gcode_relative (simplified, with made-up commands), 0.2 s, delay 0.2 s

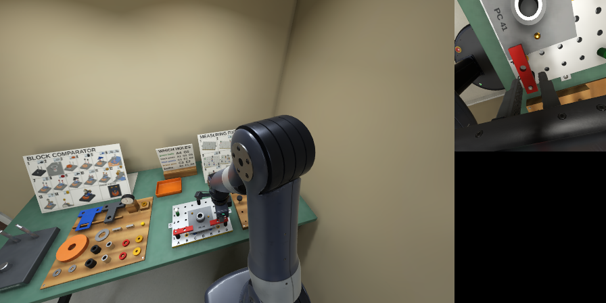R 375 68 72, -1 0 -100, 100 -4 -1, 27. Base. Camera 24 132 706, 76 -20 -61, -25 -97 0

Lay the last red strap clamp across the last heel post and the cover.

G91 G1 X22.2 Y-40.2 Z0.9 A0.0 B0.0 C-10.0 S32.2
